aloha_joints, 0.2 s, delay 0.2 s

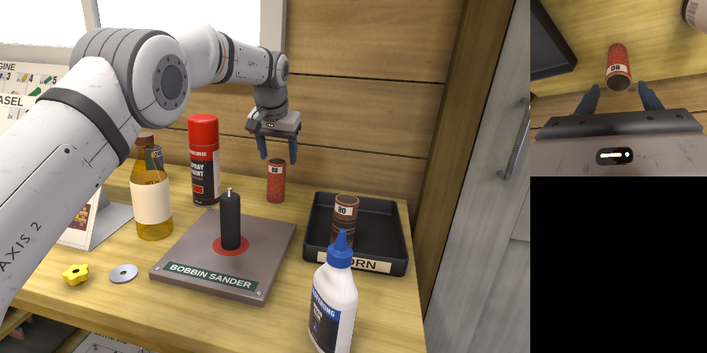R joints 18 54 46 0 60 0, 815 -243 118, 32 -11 -94, 30 95 -1, 66. Torso joints 492. Camera 25 -279 418, 91 8 -41, 9 -100 2
[0.310, 0.947, 0.806, -0.007, 1.045, 0.000, 0.60, 0.492]

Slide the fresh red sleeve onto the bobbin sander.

[0.310, 0.973, 0.880, -0.008, 0.944, 0.001, 0.60, 0.492]
